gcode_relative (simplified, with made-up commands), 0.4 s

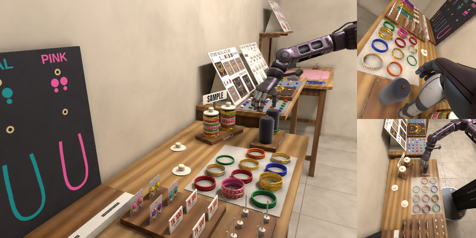R 401 -344 157, 0 -1 -100, 58 82 -1, 74, tips 13 -4 105, 18 82 105, 4 82 105, -10 82 102, -23 83 88. Base. Camera 388 688 454, 33 -89 -32, -94 -34 -4

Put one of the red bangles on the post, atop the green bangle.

G91 G1 X17.9 Y86.0 Z-18.2 A0.0 B0.0 C0.0 S74.3
